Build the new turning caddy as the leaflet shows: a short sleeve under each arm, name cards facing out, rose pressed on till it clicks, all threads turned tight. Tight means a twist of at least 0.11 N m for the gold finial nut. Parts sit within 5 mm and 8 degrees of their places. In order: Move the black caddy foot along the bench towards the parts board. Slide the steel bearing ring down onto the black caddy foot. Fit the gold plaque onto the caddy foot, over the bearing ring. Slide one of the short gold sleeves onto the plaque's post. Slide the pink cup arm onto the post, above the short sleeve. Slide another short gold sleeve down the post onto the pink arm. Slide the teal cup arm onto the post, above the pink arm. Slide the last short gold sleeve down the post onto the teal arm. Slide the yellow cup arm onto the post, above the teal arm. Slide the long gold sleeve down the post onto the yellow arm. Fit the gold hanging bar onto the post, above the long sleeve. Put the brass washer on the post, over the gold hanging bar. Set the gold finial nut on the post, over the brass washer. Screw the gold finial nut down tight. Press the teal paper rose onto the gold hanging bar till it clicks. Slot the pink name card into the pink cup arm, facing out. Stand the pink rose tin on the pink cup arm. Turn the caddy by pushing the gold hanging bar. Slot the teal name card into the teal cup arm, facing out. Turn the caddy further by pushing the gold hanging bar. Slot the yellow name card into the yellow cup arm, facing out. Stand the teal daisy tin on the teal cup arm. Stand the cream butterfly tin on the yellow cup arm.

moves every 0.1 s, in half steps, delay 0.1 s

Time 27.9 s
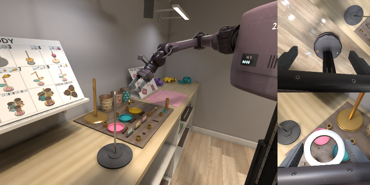C517 R494553439438574475463500593087e602483493 L507484321500600500489500599110e581420297

R480450407500488500500
R480450407498488501500
R480452407498488501500
R480452407500488500500e410508469
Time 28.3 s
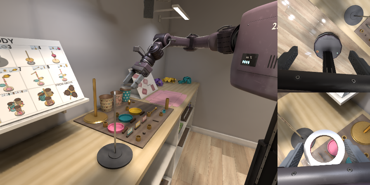C517 R489541416441574468453501588087e586487491 L507484321500600500489500599110e582420297

R478456404500488500500e407498464
R479462401501490502500e407498452
R480474398501492502500
R479484401500494500500
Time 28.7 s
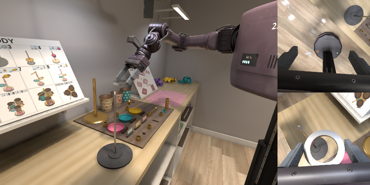C517 R484533395443574464446500584087e567488483 L507484321500600500489500599110e582420296

R481494412
R485502427
R491502449
R497500472
